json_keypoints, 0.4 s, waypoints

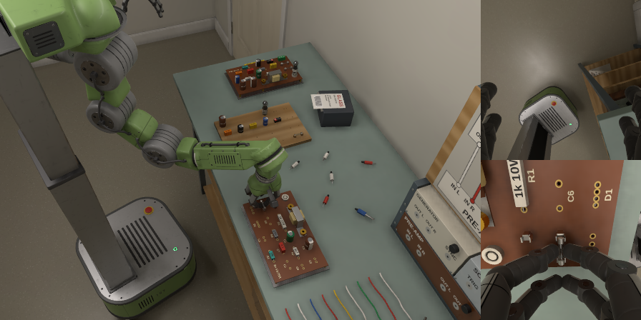R 340 -477 47, 4 14 -99, -96 29 0, 2, tips 18 -8 147, 18 10 147, -18 7 146, -18 -5 146. L 441 447 190, 0 0 -100, 80 -60 0, 126, tips 18 74 147, 18 -74 147, -18 -74 147, -18 74 147. Base. Camera -131 -1034 1124, 37 52 -77, 81 -58 -1
{"right": {"points": [334.9, -493.4, 165.5, 350.6, -480.1, 46.7, 329.5, -473.6, 46.7], "thumb": [18.3, -8.5, 147.4], "index": [18.4, 9.6, 146.7], "middle": [-18.4, 7.4, 146.0], "ring": [-18.4, -5.4, 146.4]}, "left": {"points": [440.8, 446.4, 310.5, 499.5, 403.3, 190.3, 382.1, 490.3, 190.6], "thumb": [18.4, 74.0, 146.6], "index": [18.4, -74.1, 146.5], "middle": [-18.4, -74.1, 146.5], "ring": [-18.4, 74.1, 146.5]}, "base": [0.0, 0.0, 0.000]}

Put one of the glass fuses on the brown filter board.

{"right": {"points": [335.0, -494.6, 167.0, 349.7, -480.9, 48.3, 330.6, -475.0, 48.3], "thumb": [18.3, -4.3, 145.2], "index": [18.4, 3.8, 144.9], "middle": [-18.4, 3.4, 144.4], "ring": [-18.4, -1.9, 144.8]}, "left": {"points": [441.0, 446.4, 310.5, 499.7, 403.3, 190.3, 382.3, 490.3, 190.6]}}
